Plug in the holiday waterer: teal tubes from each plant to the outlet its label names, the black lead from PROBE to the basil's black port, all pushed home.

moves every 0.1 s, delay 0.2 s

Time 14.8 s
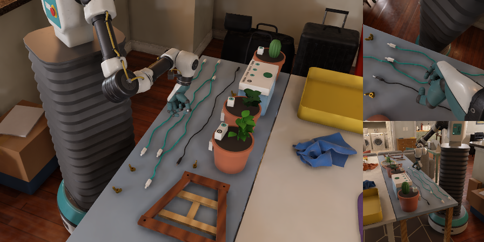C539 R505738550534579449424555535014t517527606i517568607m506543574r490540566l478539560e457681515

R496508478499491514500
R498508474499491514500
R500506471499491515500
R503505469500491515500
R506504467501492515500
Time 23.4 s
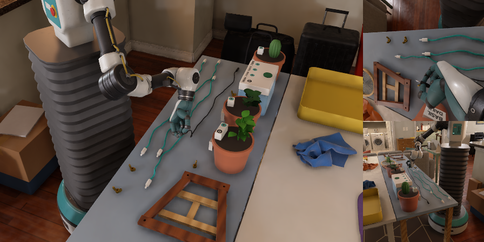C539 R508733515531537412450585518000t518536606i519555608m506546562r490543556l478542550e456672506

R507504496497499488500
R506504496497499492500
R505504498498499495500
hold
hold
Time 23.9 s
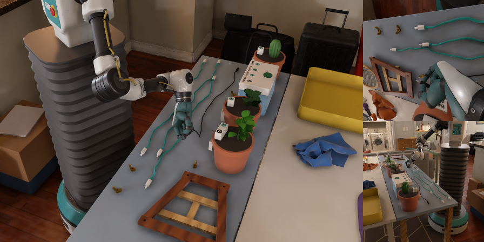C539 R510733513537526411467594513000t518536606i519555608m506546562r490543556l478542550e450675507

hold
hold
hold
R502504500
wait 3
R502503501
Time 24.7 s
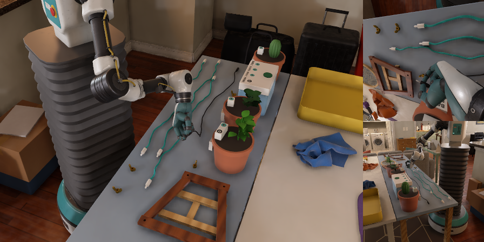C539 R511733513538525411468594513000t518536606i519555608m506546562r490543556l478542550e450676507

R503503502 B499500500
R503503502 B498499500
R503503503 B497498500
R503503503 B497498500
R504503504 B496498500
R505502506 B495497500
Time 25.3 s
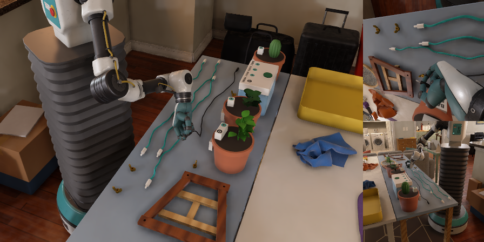C539 R510733513538525411468594513000t518536606i519555608m506546562r490543556l478542550e449677508

R505503507 B494496500
R505503507 B494496500
R505503508 B493496500
R505503509 B492496499
R506502510 B491495499
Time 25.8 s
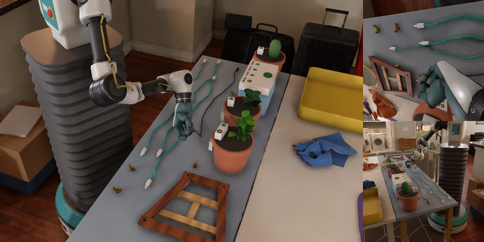C539 R511733513538525411468594513000t518536606i519555608m506546562r490543556l478542550e447682509

R506502510 B491495500
R507502511 B491495500
R507503512 B490494500
R508503513 B489493500
R507503512 B488493500
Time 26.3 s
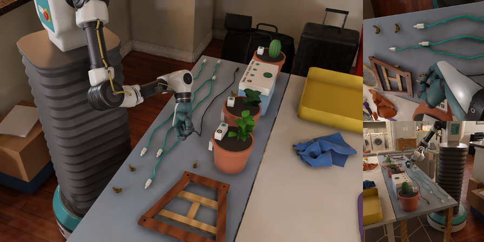C539 R511733513537525411468594513000t518536606i519555608m506546562r490543556l478542550e444689511

R507503513 B488493499
R507502514 B488493499
R508502516 B487493500
R509503515 B487493500
R509503515 B486492500
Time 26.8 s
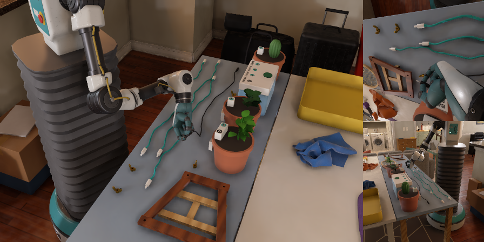C539 R510733513537525411468594513000t518536606i519555608m506546562r490543556l478542550e442695513

R509502515 B486492500
R509502516 B486492500
R509502516 B486492499
R509503517 B485491499
R509503517 B485491500
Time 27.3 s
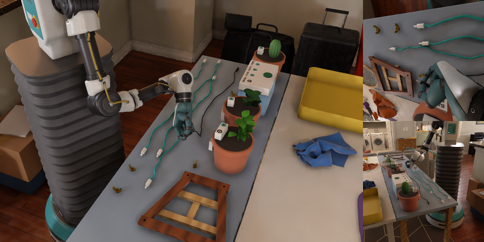C539 R511733513537525411468594513000t518536606i519555608m506546562r490543556l478542550e441700516

R509503516 B485491500
R509502517 B485491499
R509502518500499500500 B485491499
R509503517 B485492500
R510502517 B485492500
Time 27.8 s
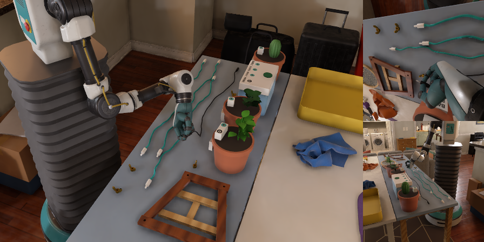C539 R510733512537525411468594513000t518536606i519555608m506546562r490543556l478542550e440702518

R509502517 B485492500
R509503517 B485491500
R509503516 B485491499
R510502516 B486492499
R509502516 B486492500
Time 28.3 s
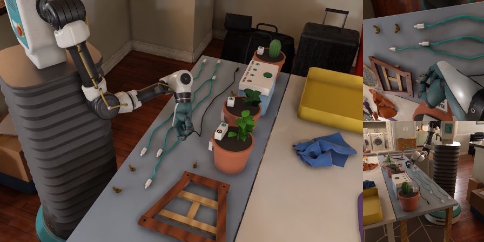C539 R510733512537525411468594513000t518536606i519555608m506546562r490543556l478542550e439703519

R508503516 B486492500
R508503516 B486492500
R509502515 B487493499
R509502514 B487493499
R508502514 B488493500
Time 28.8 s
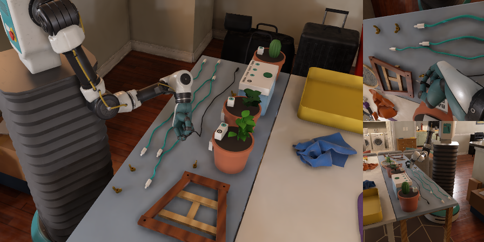C539 R510733512537525411468594513000t518536606i519555608m506546562r490543556l478542550e438703520

R508503514 B488493500
R508503513 B489493500
R507502511 B490494500
R507502512 B490494500
R507503511 B490495499
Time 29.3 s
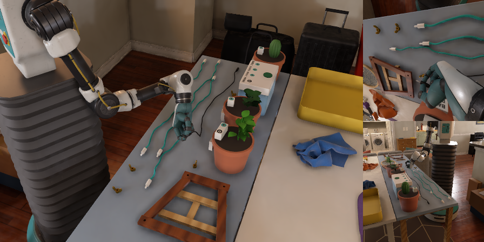C539 R510733512537525411468594513000t518536606i519555608m506546562r490543556l478542550e438702520

R506503510 B491495499
R506502509 B492496500
R506502509 B493496500
R506502508 B494496500
R505503507 B494496500
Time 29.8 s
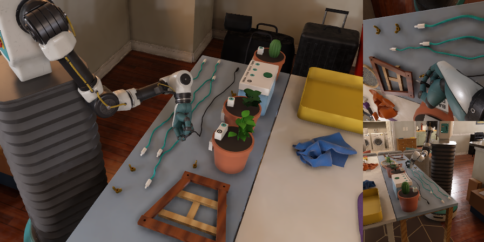C539 R510733512537525411468594513000t518536606i519555608m506546562r490543556l478542550e438700520

R505503506 B495497500
R504503505 B496498500
R504503505 B496498500
R504502505 B497498500
B498499500
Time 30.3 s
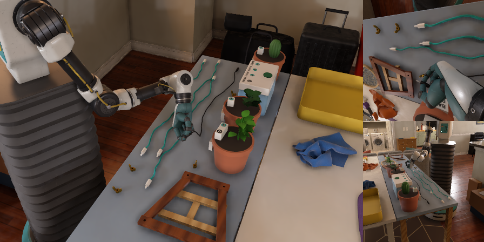C539 R510733512537525411468594513000t518536606i519555608m506546562r490543556l478542550e438699520

R503503501
R503503501
hold
hold
hold
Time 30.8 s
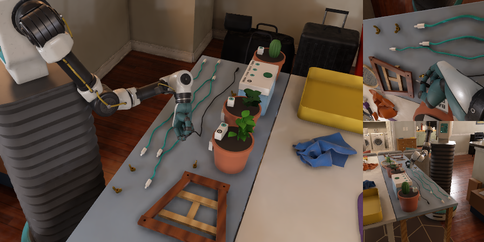C539 R510733512537525411468594513000t518536606i519555608m506546562r490543556l478542550e438699520

R502502499501501500500
R502502498502502496500
R503503498504503492500
R503503497507505489500
R504502497509507486500
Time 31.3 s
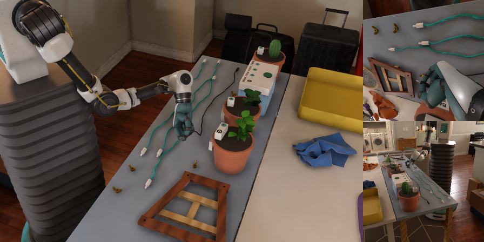C539 R510733512536526410473595517000t518536606i519555608m506546562r490543556l478542550e437700518

R504502496510507485500
R504501496510507485500
R505500496510507485500
R505499496510507485500
R505498496510507485500
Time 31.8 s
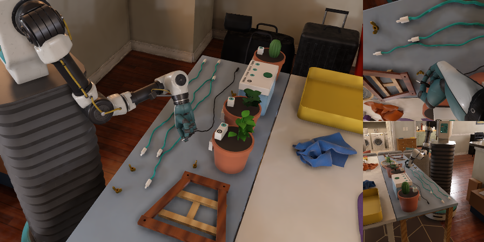C539 R511733510532533411502594535000t518536606i519555608m506546562r490543556l478542550e433702511

R506497496511506485500
R506496496511506486500
R507495496511506486500
R507494496511506485500
R507493496512505485500
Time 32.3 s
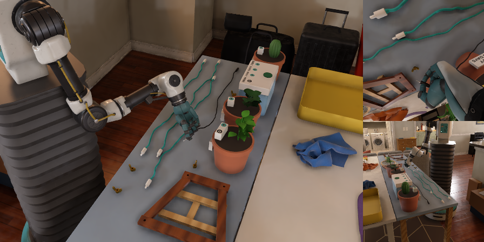C539 R513730508531541414531581550000t518536606i519555608m506546562r490543556l478542550e429703501

R507492497512505485500t502511494i503487491
R508490497512504486500
R509489497512503486500
R510488498512503485500
R510486498513502485500
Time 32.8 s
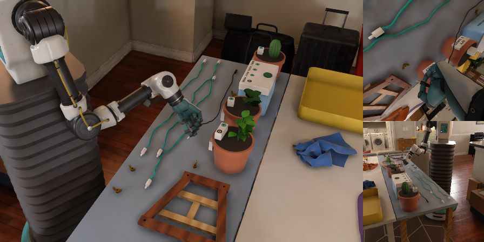C539 R516725506537550421554557562000t518535606i519555607m506546562r490543556l478542550e426703490

R510484498513501485500
R511483499513499486500
R512482500512498486500
R513480500512496485500
R514480501511495485500
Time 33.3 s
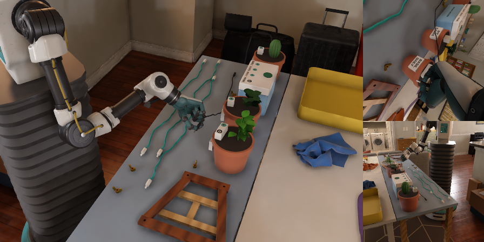C539 R521716506548555432566529570000t518535606i519555607m506546562r490543556l478542550e424700478

R516480501510492486500
R518480501508489486500
R520483500504487487500t502513493i503486490m500500501
R521488499500486489500t502512494i503488491
R520493497496486491500
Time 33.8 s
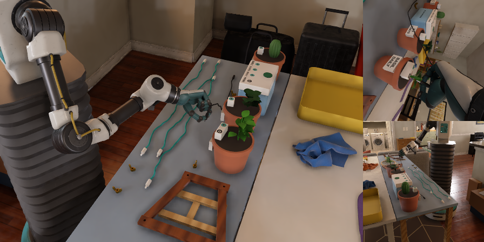C539 R530703507572549451557498582000t518535606i519555607m506546562r490543556l478542550e428687456

R518499495494488493500
R514505493495491496500
R510508493496494498500
R506507496
hold
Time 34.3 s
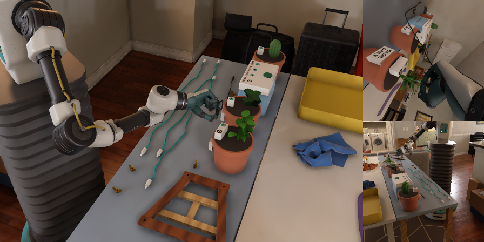C539 R537701504585537463540499592000t518535606i519555607m506545563r490543556l478542550e434674445

hold
R506507504499500499500
R509513506
R510519507498500498500
R510521508498500498500
